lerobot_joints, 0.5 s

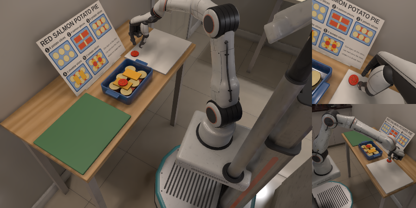R joints 42 19 94 26 53 -66, 607 -320 71, 3 19 -98, 99 -17 0, 9, tips 21 44 177, 22 88 178, 9 62 105, -14 57 94, -30 55 85. Torso joints 391. Base. Camera 97 678 909, 23 -59 -77, -92 -39 3
{"j1.pos": 42.3, "j2.pos": 19.2, "j3.pos": 94.4, "j4.pos": 25.6, "j5.pos": 53.1, "j6.pos": -66.1, "grip.pos": 7, "thumb_x.pos": 21.3, "thumb_y.pos": 44.4, "thumb_z.pos": 176.5, "index_x.pos": 22.1, "index_y.pos": 88.0, "index_z.pos": 178.1, "middle_x.pos": 9.1, "middle_y.pos": 62.0, "middle_z.pos": 105.2, "ring_x.pos": -13.8, "ring_y.pos": 57.0, "ring_z.pos": 94.0, "little_x.pos": -30.2, "little_y.pos": 55.4, "little_z.pos": 85.0, "t1.pos": 390.9, "forward.pos": 0.0, "left.pos": 0.0, "turn_left.pos": 0.0}

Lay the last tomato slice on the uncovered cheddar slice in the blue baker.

{"j1.pos": 43.1, "j2.pos": 21.7, "j3.pos": 93.6, "j4.pos": 27.9, "j5.pos": 53.6, "j6.pos": -70.9, "grip.pos": 7, "thumb_x.pos": 21.2, "thumb_y.pos": 44.5, "thumb_z.pos": 176.5, "index_x.pos": 21.9, "index_y.pos": 88.4, "index_z.pos": 178.2, "middle_x.pos": 9.0, "middle_y.pos": 62.5, "middle_z.pos": 105.5, "ring_x.pos": -13.9, "ring_y.pos": 56.8, "ring_z.pos": 94.3, "little_x.pos": -29.8, "little_y.pos": 55.4, "little_z.pos": 85.3, "t1.pos": 390.9, "forward.pos": -0.1, "left.pos": 0.2, "turn_left.pos": 0.0}
